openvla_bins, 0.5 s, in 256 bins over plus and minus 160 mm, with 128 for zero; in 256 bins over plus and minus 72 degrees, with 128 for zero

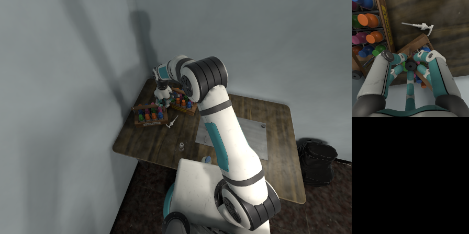R -77 -97 945, 0 52 85, -99 14 -8, 35, tips 0 -25 147, 25 -8 147, 15 21 146, -15 20 147, -25 -8 146. Base. Camera 923, 0 -52 -86

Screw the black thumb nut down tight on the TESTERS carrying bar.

128 129 128 128 76 41 56 128 128 128 128 128 128 128 128 128 128 128 128 128 128 128 128 128 128
